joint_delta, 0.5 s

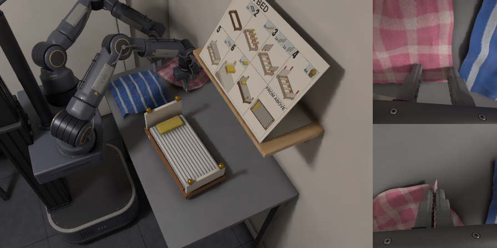R joints -41 77 -53 58 36 67 93, 595 -7 807, 0 0 -100, -100 0 0, 3. L joints 29 63 50 87 -71 70 -35, 535 183 777, 0 0 -100, -98 -18 0, 35. Torso joints 459. Base. Camera 138 -1022 2019, 25 54 -81, 91 -40 1

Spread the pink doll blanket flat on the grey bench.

R501501500499500501500501 L500506495497497495500497 B500500500
